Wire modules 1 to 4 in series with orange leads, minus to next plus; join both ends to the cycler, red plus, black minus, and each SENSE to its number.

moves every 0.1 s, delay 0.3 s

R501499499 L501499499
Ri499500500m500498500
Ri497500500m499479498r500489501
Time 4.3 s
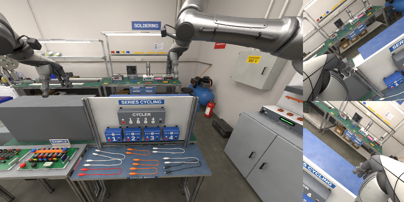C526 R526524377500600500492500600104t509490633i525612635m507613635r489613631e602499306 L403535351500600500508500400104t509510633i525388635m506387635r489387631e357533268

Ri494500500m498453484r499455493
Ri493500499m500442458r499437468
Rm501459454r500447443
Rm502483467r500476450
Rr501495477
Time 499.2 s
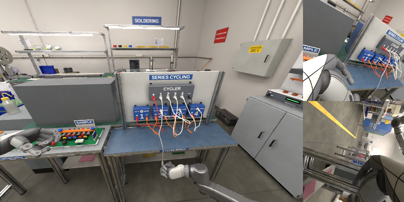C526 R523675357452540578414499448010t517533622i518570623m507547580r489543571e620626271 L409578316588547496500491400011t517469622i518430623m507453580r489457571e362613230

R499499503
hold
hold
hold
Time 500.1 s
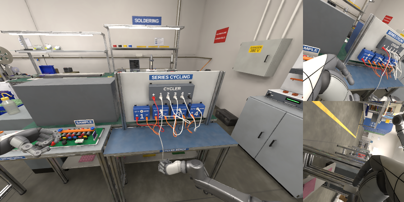C526 R520675362452540578414499448006t517535622i518567623m507547580r489543571e617627275 L409579316588547496500491400011t517469622i518430623m507453580r489457571e362613230

Ri500496500
Rt500505498i500495498
R501499499t502517492i503483490m500500497r500500498
Rt503527485i506474482r500500497
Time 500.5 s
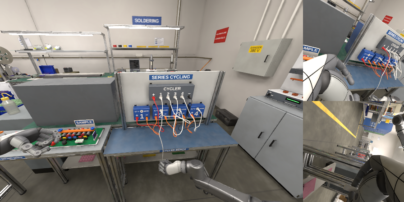C526 R520675362452540578414499448000t518539623i519564624m507547580r489543571e617627275 L409579316588547496500491400011t517469622i518430623m507453580r489457571e362613230

Rt503529484i506473481m500500496
R501499498t503529485i506473482m500500497r500500497
R504499492501497497500t503528486m500500497r500500497
R507497486503493493500t503528486m500500497r500500497
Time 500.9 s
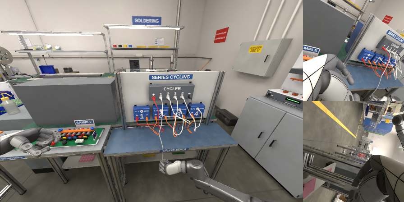C526 R520675362452540578414499448000t518541621i519562622m507547577r489543569e617627275 L409579316588547496500491400011t517469622i518430623m507453580r489457571e362613230

R508493480504490490500t503528486m500500497r500501497
R507488476504488488500t503528486m500500497r500501497
R502479476505487488500t503528486m500500497r500501497
R496472477505487488500t503528486m500500497
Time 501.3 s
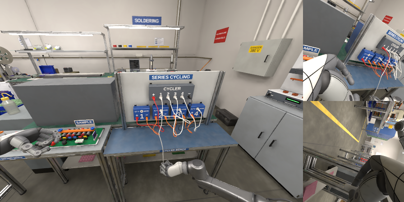C526 R522674356449542575420509441000t518542621i519563622m507548573r489544565e623620276 L409579316588547496500491400011t517469622i518430623m507453580r489457571e362613230

R492469479504486487500t503528486m500501497r500501498
R490468481504486487500t503528486
R489469483504486487500t503528486r500502499
R489468483504486487500t503528486
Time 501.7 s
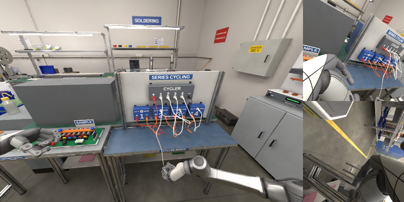C526 R521663346444547569436528429000t518542621i519563623m507548569r489545561e631600288 L409578316588547496500491400011t517469622i518430623m507453580r489457571e362613230

R489467485504486487500t503528486e483440539
R488466487504487487500t502528486e477444536
R486466488504487487500t502528486e476448531
R485466488504486486500t502528486
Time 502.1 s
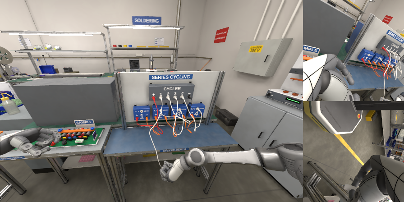C526 R517652339441552562455542421000t518542621i519563623m507549568r489547560e629581301 L409579316588547496500491400011t517469622i518430623m507453580r489457571e362613230

R485465489504486486500t502528486
R485465491505487487500t502528486i506473481
R485466494505487487500t502528486
R484465496505487486500t502528486
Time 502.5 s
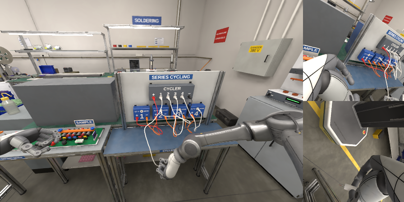C526 R511638334440559554480555419000t518542621i519563623m507549568r489547560e620557314 L409579316588547496500491400011t517469622i518430623m507453580r489457571e362613230

R483465500504487486500t502528486
R482465503504487487500t502528486
R482466505505487487500t502528486
R483466507505487487500t502527486
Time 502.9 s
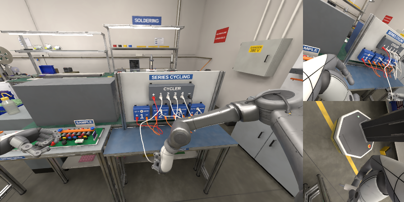C526 R504622332444568547511562422000t518542621i519563622m507549568r489547560e604537323 L409579316588547496500491400011t517469622i518430623m507453580r489457571e362613230

R483469510505487487500t502527486e462472506
R484471514505487488500t502528486
R485474519505488488500t502527486
R486476524506488487500t502527486
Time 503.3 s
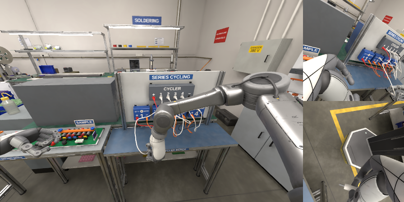C526 R496608335449576541538563432000t518542621i519563622m507549568r489547560e588525327 L409579316588547496500491400011t517469622i518430623m507453580r489457571e362613230

R486479527506487487500t502527486
R487482529506487487500t502527486
R490487532506488488500t502527486
R494492534506488488500t502527487
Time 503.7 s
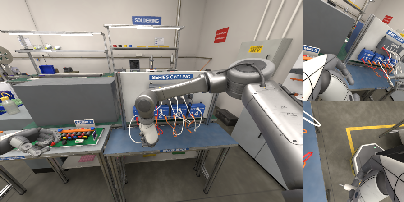C526 R491599343456581538559558444000t518542621i519563622m507549568r489547560e577518327 L410578316588547496500491400011t517469622i518430623m507453580r489457571e362613230

R497496535506487487500t502527487i506472481
R497498536506487487500t502527487
R497500536507488488500t502527486
R498502536507488488500t502528486
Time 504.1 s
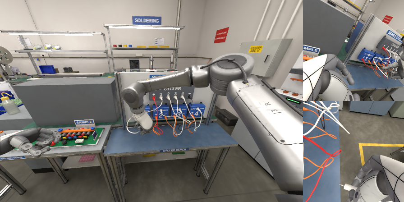C526 R487594358464586536579548462000t518542621i519563622m507549568r489547560e562515328 L410578315588547496500491400011t517469622i518430623m507453580r489457571e362613230

R498503536506487487500t502527486
R499504537506487487500t502527487
R499504535507487488500t502527487
R499504531507487488500t502527487
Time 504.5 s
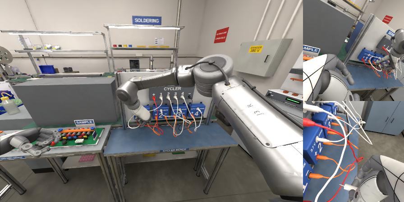C526 R486594374474590536592534482000t518542621i519563623m507549568r489547560e550516328 L410578315588547496500491400011t517469622i518430623m507453580r489457571e362613230

R500504525506489489500t502528486
R500503519505492492500t503529485i506473482
R501502511t503528485
R502500503502498499500t503528485
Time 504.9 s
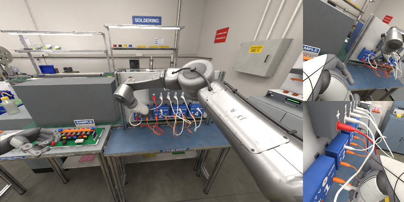C526 R485596388484591539599516503000t518542621i519563623m507549568r489547560e538520327 L410578315588547496500491400011t517469622i518430623m507453580r489457571e362613230

Rt503528486
Rt503528486
R501500499t503528486
Rt503528486
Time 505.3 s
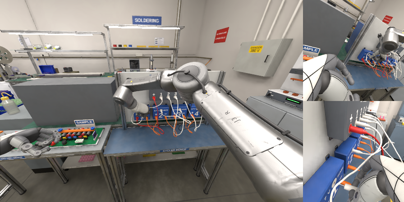C526 R485597392487590541599510509000t518542621i519563623m507549568r489547560e535522327 L410578315588547496500491400011t517469622i518430623m507453580r489457571e362613229

Rt503528486
Rt503528486
Rt503528486
Rt503528485
Rt503528485
Rt503528486
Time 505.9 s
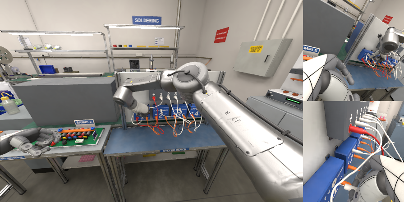C526 R485597393487590541599510509000t518542621i519563623m507549568r489547560e535522327 L410578315588547496500491400011t517469622i518430623m507453580r489457571e362613230

R501500501500502500500t504531484i507471480
R500501505499504500500t504531483i507470479
R499501507499504500500t504531483
R499500506t504531483
R501499504t504531483
R501499503t504531483
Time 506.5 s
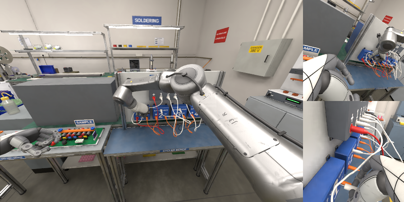C526 R485597394488591541599510505000t518542621i519563623m507549568r489547560e533523327 L410578315588547496500491400011t517469622i518430623m507453580r489457571e362613230

R501499503t504531483
R501499503t504531483
R501499503499500500500t504531483
R502499503t504531483
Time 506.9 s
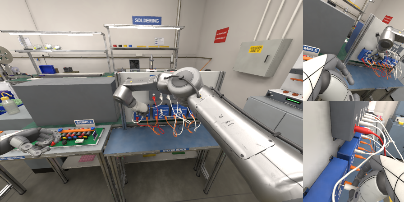C526 R484598397489591541599510504000t518542621i519563623m507549568r489547560e531526327 L410578315588547496500492400011t517469622i518430623m507453580r489457571e362613230

R502499503t504531483
R501499503t504531483
R501499503t504531483
R502500504t504531484
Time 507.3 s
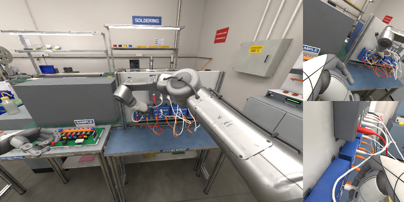C526 R484598398489591540599510504000t518542620i519563623m507549568r489547560e530527327 L410578316588547496500491400011t517469622i518430623m507453580r489457571e362613230

R502500504t504531484
R502500505t504531484
R502500505t504531483
R502500505t504531483
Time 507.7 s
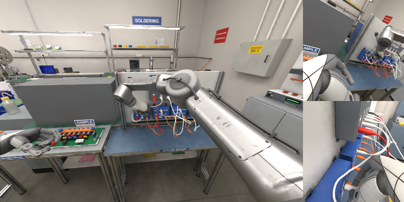C526 R484598399489591540599510504000t518542620i519563623m507549568r489547560e530527328 L410578316588547496500492400011t517469622i518430623m507453580r489457571e362613230

R502499504t504531483
R502499505t504531484
Rt504531484
R502500505t504531484
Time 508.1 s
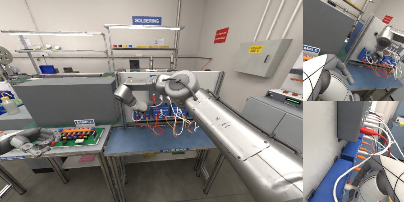C526 R484597400489591540599510504000t518542620i519563623m507549568r489547560e529528328 L410578316588547496500492400011t517469622i518430623m507453580r489457571e362613230

Rt504531483
Rt504531483
Rt504531483
R502500503t503527486i506473482m500500501
R502499500t500512495i503485492m500499505r500498504
R502499499t499494501i500503500m500498508r500499506
R501500498t498487502i499509501m500500507r501497508
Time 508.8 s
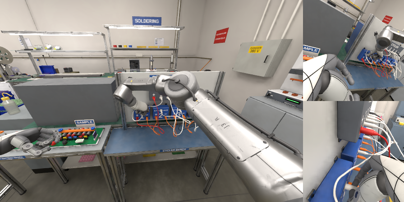C526 R484598400489591540599510504000t518542620i519563623m507549568r489547560e529528328 L410578316588547496500492400011t517469622i518430623m507453580r489457571e362613231

R501499498t498487502i499511501m500500504r500498507
R501497496m499500505
R502492493t499497500i499502500
R502487490r500500501
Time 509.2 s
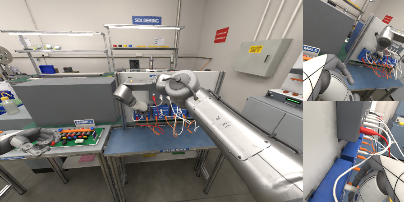C526 R484598399489591540599510504008t517534622i518569623m507547576r489544568e529528327 L410579316588547496500491400011t517469622i518430623m507453580r489457571e362613230

R503480483t500502500m500500501
R503472472t501505499i501496499m500500499r500500499e509472493
R505467463t500508498i501493497m500500496r500500497e513465490
R505467457t500499500i500500501m500500501r500500501
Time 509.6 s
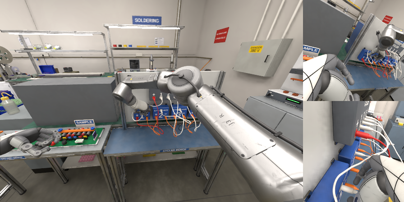C526 R484594396489591540599510504015t516528622i517573623m506547580r489543571e531525327 L410578315588547496500491400011t517469622i518430623m507453580r489457571e362613229

R505471453i499502501
R505474450m500500503r500500502
R506478448499500500500m500501501
R506482446
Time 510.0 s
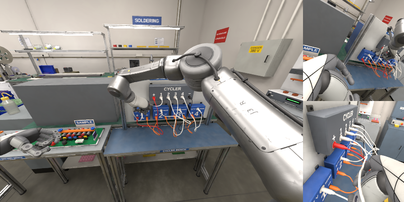C526 R486581380488591541599511505010t517532621i518570623m506546579r489543570e537510323 L410579315588547496500491400011t517469622i518430623m507453580r489457571e362613230

R506486446
R505490447e503482487
R504494454
R503496464
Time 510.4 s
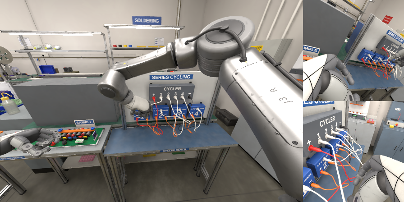C526 R488572357488590541599511505014t516530622i518572624m507547580r489543572e544498317 L410579315588547496500491400011t517469622i518430623m507453580r489457571e362613230

R503497477
R502499490
hold
R501500499
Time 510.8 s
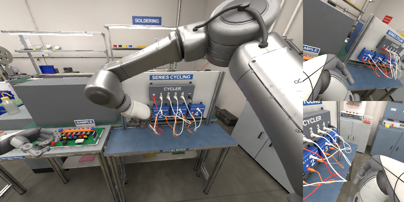C526 R489569339488591541599511505014t516529622i518572624m507547580r489543572e546490312 L410579316588547496500491400011t517469622i518430623m507453580r489457571e362613230

hold
hold
hold
R501498499
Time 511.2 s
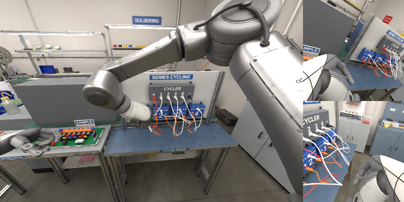C526 R489570338489591540599510504014t516529622i518572624m507547580r489543572e546490312 L410579316588547496500491400011t517469622i518430623m507453580r489457571e362613230

hold
hold
hold
hold
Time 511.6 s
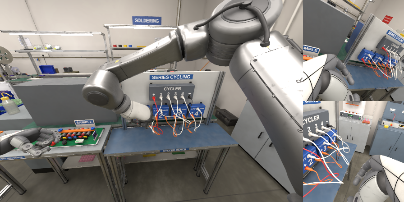C526 R489569338489591540599510504014t516529622i518572624m507547580r489543572e546490312 L410579316588547496500491400011t517469622i518430623m507453580r489457571e362613230

hold
hold
hold
hold
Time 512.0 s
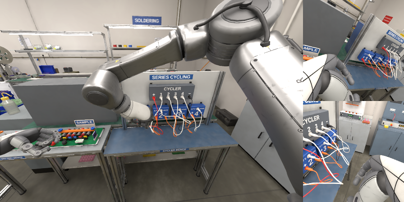C526 R489569338489591540599510504014t516529622i518572624m507547580r489543572e546490312 L410579316588547496500491400011t517469622i518430623m507453580r489457571e362613230

hold
hold
hold
hold
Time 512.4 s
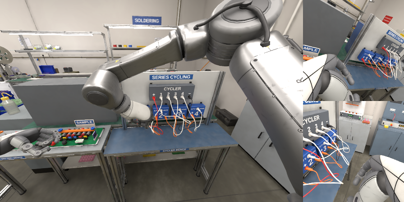C526 R489569338489591540599510504014t516529622i518572624m507547580r489543572e546490312 L410579316588547496500491400011t517469622i518430623m507453580r489457571e362613230

hold
hold
hold
hold
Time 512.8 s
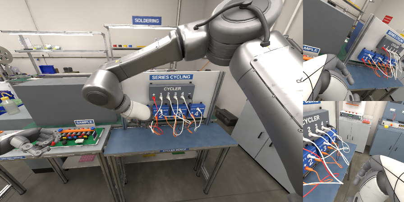C526 R489569338489591540599510504014t516529622i518572624m507547580r489543572e546490312 L410579316588547496500491400011t517469622i518430623m507453580r489457571e362613230

hold
hold
hold
hold
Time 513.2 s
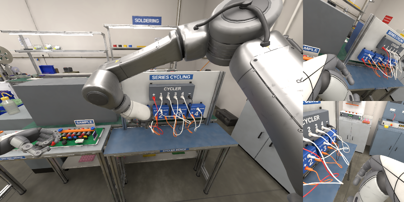C526 R489569338489591540599510504014t516529622i518572624m507547580r489543572e546490312 L410579316588547496500491400011t517469622i518430623m507453580r489457571e362613230

done
